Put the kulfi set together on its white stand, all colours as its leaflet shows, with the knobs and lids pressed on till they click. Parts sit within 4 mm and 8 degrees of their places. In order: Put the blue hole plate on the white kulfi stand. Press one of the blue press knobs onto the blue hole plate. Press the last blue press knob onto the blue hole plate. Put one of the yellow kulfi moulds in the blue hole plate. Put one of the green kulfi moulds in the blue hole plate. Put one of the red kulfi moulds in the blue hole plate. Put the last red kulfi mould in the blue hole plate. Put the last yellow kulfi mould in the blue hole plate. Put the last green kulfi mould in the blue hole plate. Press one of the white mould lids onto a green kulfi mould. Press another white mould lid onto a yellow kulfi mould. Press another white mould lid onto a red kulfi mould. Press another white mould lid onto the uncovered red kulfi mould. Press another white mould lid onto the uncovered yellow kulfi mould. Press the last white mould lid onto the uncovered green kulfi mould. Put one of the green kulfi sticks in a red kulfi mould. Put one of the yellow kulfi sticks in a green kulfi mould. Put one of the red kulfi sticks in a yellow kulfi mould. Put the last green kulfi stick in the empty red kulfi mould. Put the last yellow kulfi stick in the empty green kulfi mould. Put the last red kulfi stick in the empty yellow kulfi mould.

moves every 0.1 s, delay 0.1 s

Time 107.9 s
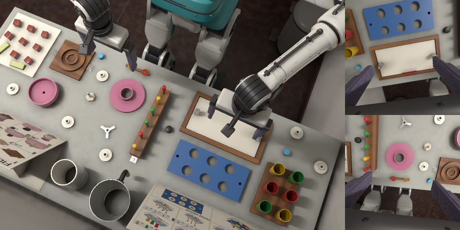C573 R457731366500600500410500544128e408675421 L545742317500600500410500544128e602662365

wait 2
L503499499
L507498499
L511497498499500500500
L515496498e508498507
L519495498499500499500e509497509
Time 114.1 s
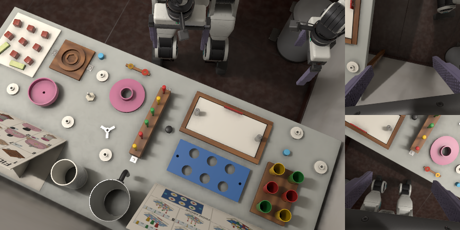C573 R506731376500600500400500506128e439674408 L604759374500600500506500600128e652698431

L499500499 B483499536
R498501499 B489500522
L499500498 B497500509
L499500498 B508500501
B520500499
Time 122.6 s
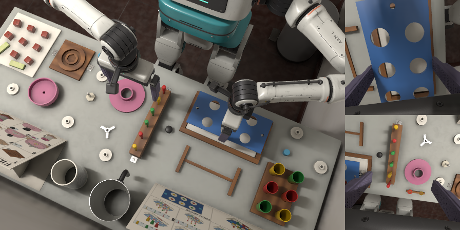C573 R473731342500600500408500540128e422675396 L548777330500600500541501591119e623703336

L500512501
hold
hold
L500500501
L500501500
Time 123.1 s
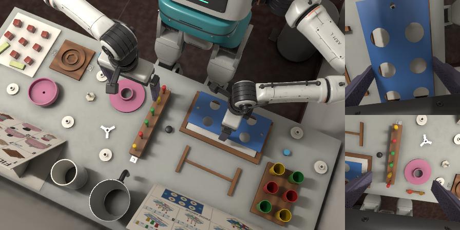C573 R473731342500600500408500540128e422674396 L549781331500600500541500591119e623705336

L500504500
L499508500
L499510501
L500510500
L501509500
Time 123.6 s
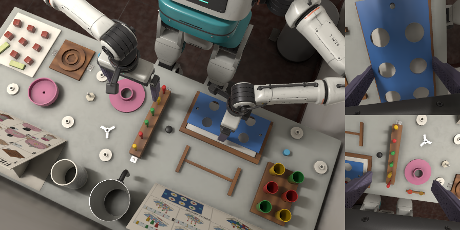C573 R473731342500600500408500540128e422674396 L548785331500600500541500591119e623706336

L500509500
L500506500
L500503500500499500510
L500501500
hold
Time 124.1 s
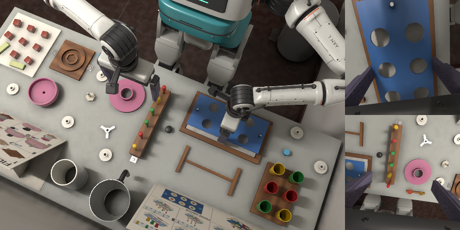C573 R473731342500600500408500540128e422674396 L548788331500600500541500591119e622708336

hold
hold
hold
hold
hold
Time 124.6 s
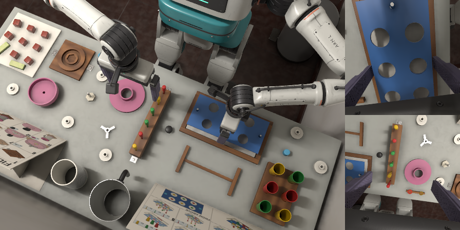C573 R473731342500600500408500540128e422674396 L548788331500600500541500591128e622708336

L502486499
L506473497500499500460
L520473491500494500460
L535480484500487500460
L544487479500484500500
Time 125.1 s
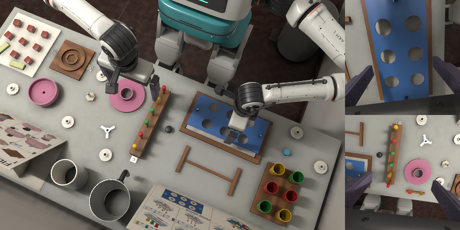C573 R473731342500600500408500540128e422674396 L554779328500600500534500594128e627705339

L546492478500483499460
L547494478500483499460
L546495478500483499460
L547498478500483499475
L547500478500483499500
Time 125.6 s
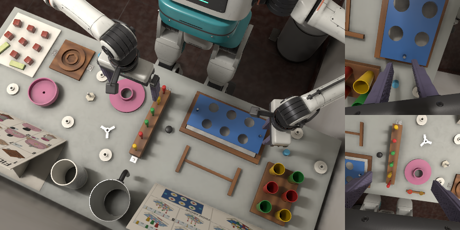C573 R473731342500600500408500540128e422674396 L580775316500600500503500600034e643704355

L545505479499483499500
L541511481499484499500
L526517488500490500500
L509520495500496500500
L501513499
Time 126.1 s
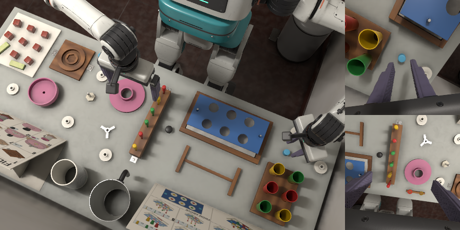C573 R473731342500600500408500540128e422674396 L599780307499600501477499597034e648705364

hold
L499500500
hold
L500502500
L500512500
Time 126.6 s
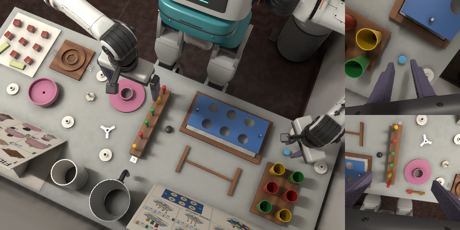C573 R473731342500600500408500540128e422674396 L599783307500600500477500597034e648705363

L500523500
L500527500
L500525500
L500518500
L500511500
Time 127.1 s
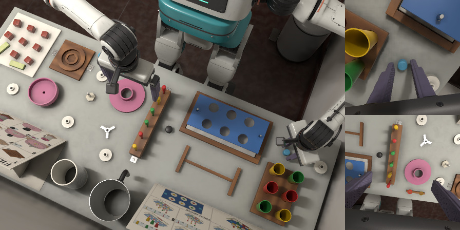C573 R473731342500600500408500540128e422674396 L599793307500600501477499597034e647706361

L500505500
hold
hold
L500500500500500500466
hold
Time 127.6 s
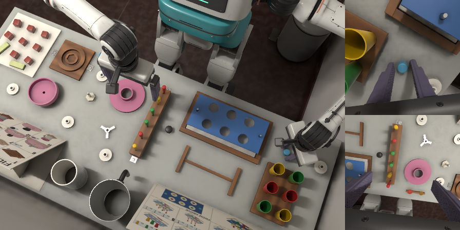C573 R473731342500600500408500540128e422674396 L599796307500600500477500597034e647707361

hold
hold
hold
hold
hold
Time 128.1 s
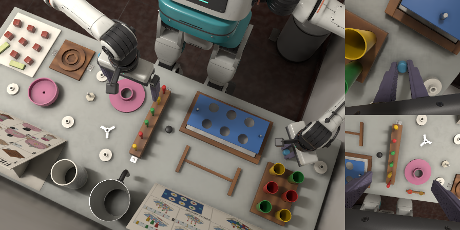C573 R473731342500600500408500540128e422674396 L599796307500600500477500597021e647707361

hold
R492508511500506500460 L500487501500499500500
R484516522500512500460 L499473501500498500500
R478522530500515500460 L493462503500495500500
R476524534500517500500 L487458506500491500500
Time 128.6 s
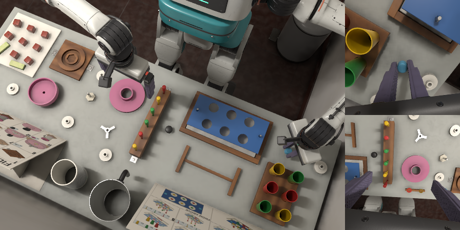C573 R469736348500600500414500551118e417676400 L599789307500600500474500597021e647706362

R476525535501518500460 L480459510500489499500
R476525535501518500460 L474463513501489499500
R476525535501518500460e476510536 L469468515501489500500
R475525535500518500460e478511539 L466472517501489500500
R475525536500518500500e481514540 L466480517500489500500
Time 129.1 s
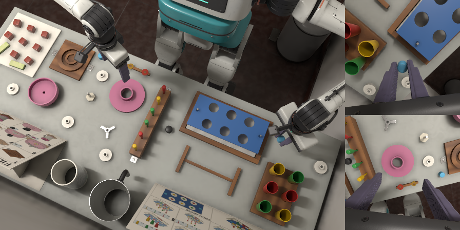C573 R455750367500600500436500577083e402682417 L585768314500600500455501589021e646704360

R475526535501518500462 L468491515500490500500
R476526535501518500500 L480505510501493501500
R476526534501518500500 L493515503
R476526534500518500500 L500512501
R477528534500518500500 L500504500
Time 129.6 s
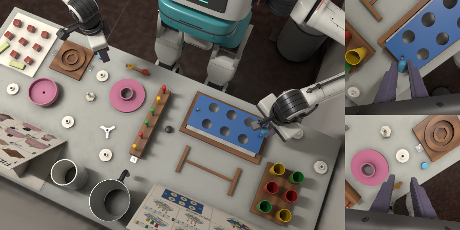C573 R442764386500600500466500594034e393692441 L574768319500600500445500583021e641704353

R478531532501518500500
R480532528501517501500
R488530517501511501500
R495525507500505500500
R499514501500502500500
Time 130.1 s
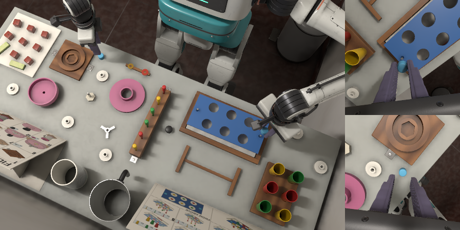C573 R433780400500600500493500600034e393702463 L574768319500600500445500583021e641705353

R500504500
hold
hold
L501515500
L501529499
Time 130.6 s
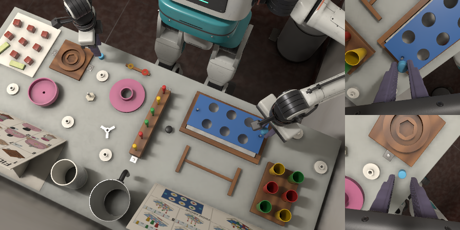C573 R433783400500600500494500600034e393703463 L574769319500600500445500583021e641705353

L501530499
L500524500
L500517500
L500513500
L500511500
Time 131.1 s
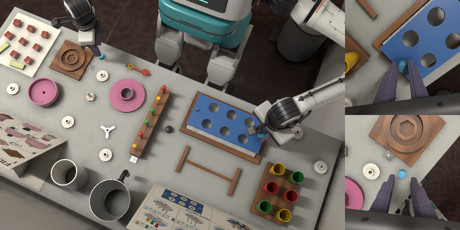C573 R433783400500600500494500600034e393703463 L575782319500600500445500583021e641707353

L500510500
L500509500
hold
L500504500
L500500500
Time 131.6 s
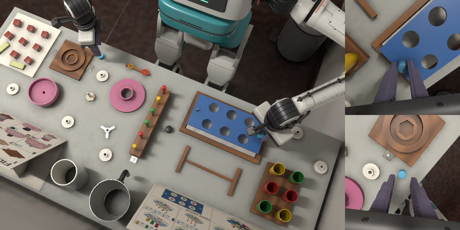C573 R432783400500600500494500600034e393703463 L575784319500600500445500583021e641707353

L500499500
hold
hold
R500512500 L500499500500500500513
R500524500
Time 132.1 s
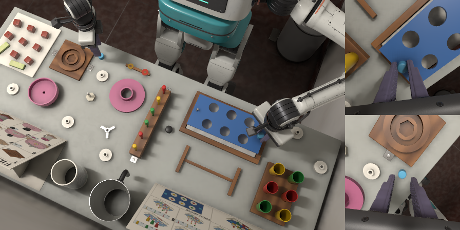C573 R433783400500600500494500600034e393703463 L575784319500600500445500583021e641708353

R500528500
R500526500e498502491
R500519500
R500511500
R500505500
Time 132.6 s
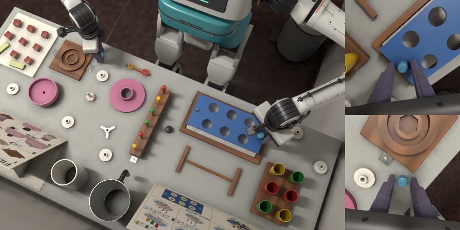C573 R433796400500600500494500600034e393705459 L575784319500600500445500583034e641707353

R500502500
hold
R500500500500500500466
hold
hold
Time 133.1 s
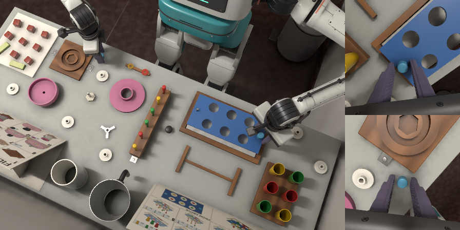C573 R433797400500600500494500600034e393705459 L575784319500600500445500583034e641707353

hold
hold
hold
hold
hold
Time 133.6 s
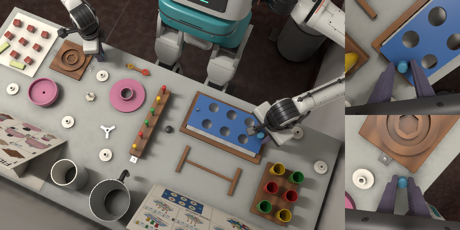C573 R433797400500600500494500600021e393705459 L575784319500600500445500583034e641707353

R501484500 L501486498
R502468499 L502473493500499500515
R506458497 L504472479500493500500
R513455492 L507478463500486500500e491494488
R525463484 L509483454500483500500e488494484
